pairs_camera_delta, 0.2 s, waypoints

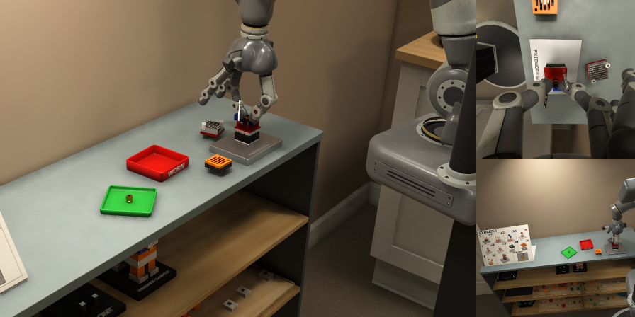R 24 -107 1676, -6 89 45, -78 -33 54, 9, tips 0 -17 176, 30 111 168, 0 15 178, -30 111 167. Camera 757, 6 -89 -45

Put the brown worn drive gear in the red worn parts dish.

position x=+1 y=-18 z=-9 grip=-9 thumb thumb_x=+0 thumb_y=+4 thumb_z=-2 index index_x=+0 index_y=+0 index_z=+0 middle middle_x=+0 middle_y=-5 middle_z=-2 ring ring_x=+0 ring_y=+0 ring_z=+0
